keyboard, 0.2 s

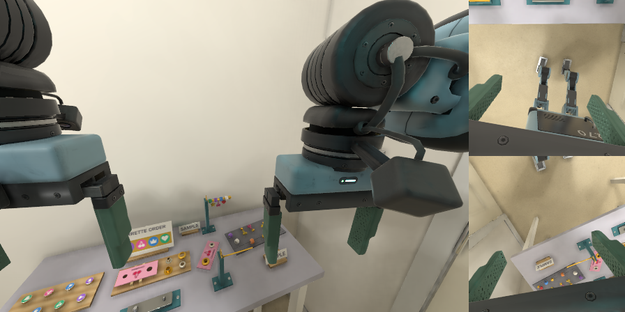R 106 174 160, 0 100 0, -99 0 -11, 110. L -179 145 119, 0 100 0, 99 0 11, 110. Base. Head -6 18. Camera 1386, 0 30 95, 100 0 0

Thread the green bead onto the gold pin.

B 18 -27 6.6
